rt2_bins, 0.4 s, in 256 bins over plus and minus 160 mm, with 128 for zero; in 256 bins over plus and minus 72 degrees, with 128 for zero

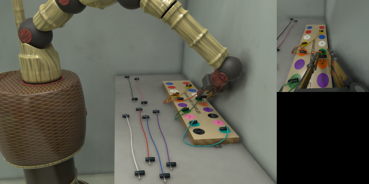R 692 -261 74, 25 73 -64, 96 -29 4, 29. Base. Camera 56 -1056 475, 35 86 -37, 93 -37 0

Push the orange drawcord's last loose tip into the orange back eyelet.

0 127 123 123 128 128 128 203 128 128 128
